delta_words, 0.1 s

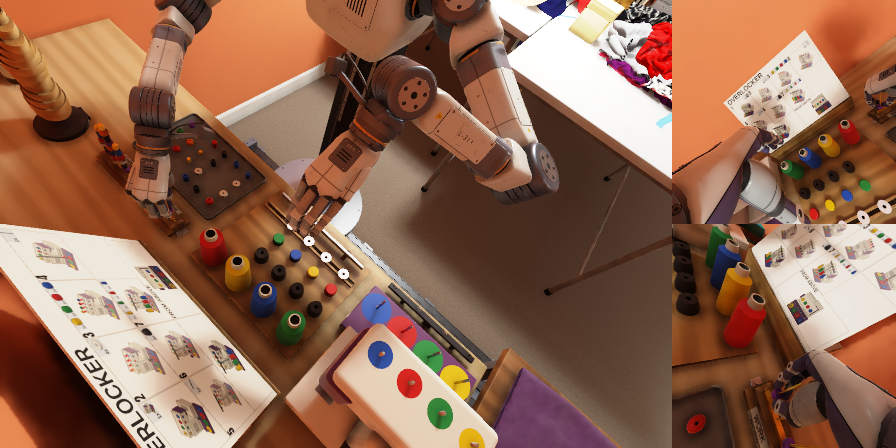R -231 724 419, 0 100 0, -4 0 -100, 7, tips 15 35 125, 24 61 126, 6 53 124, -10 42 60, -21 40 54. L 76 477 321, 0 100 0, 67 0 75, 96, tips 15 12 123, 21 -106 124, 4 -106 125, -13 -107 122, -28 -104 102. Base. Camera 1550, 19 85 50, 98 -22 0

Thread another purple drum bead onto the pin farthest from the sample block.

R up 2 close 1t499500500i500499500m501499500r500500500l500500500 L right 0 B500500500
